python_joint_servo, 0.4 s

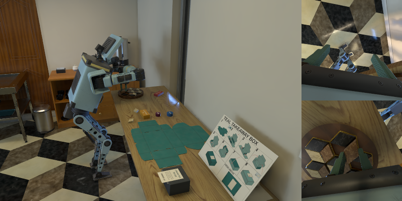R joints 124 15 -95 124 -85 84 52, 323 -11 66, 0 0 -100, -83 56 0, 35. L joints 107 84 -74 135 94 -96 -81, 342 362 87, 0 0 -100, 74 -67 0, 110. Torso joints 412. Base. Camera -245 -2091 880, 35 85 -40, 92 -38 0
right.servo_j([2.158, 0.267, -1.651, 2.159, -1.487, 1.463, 0.904])
right.gripper.move(0.035)
left.servo_j([1.875, 1.464, -1.296, 2.351, 1.649, -1.673, -1.422])
left.gripper.move(0.110)
torso.move(0.412)
base.move(0.000, 0.000, 0.000)

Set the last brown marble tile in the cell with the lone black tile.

right.servo_j([2.132, 0.269, -1.680, 2.162, -1.528, 1.448, 0.915])
right.gripper.move(0.000)
